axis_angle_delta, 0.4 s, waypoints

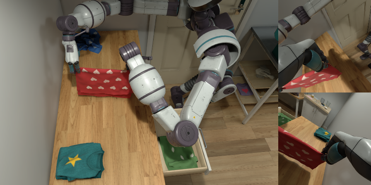R 832 180 1091, -1 0 -100, -1 100 0, 0, tips 22 46 153, 31 63 155, 7 61 153. L 527 171 1090, 1 0 -100, -2 100 0, 0, tips 20 -46 153, 30 -60 154, 4 -58 153. Base. Camera 595 1064 2019, -9 -61 -79, -100 7 5

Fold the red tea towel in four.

right position: 0.1 -2.6 -2.1; thumb: 0.4 3.5 -1.6; index: -0.3 -2.4 -1.2; middle: 0.1 -0.8 -0.5
left position: 0.2 -2.6 -2.1; thumb: 0.6 -3.7 -1.6; index: -0.2 2.3 -1.1; middle: 0.3 0.9 -0.5
base: 0.0 0.0 0.0
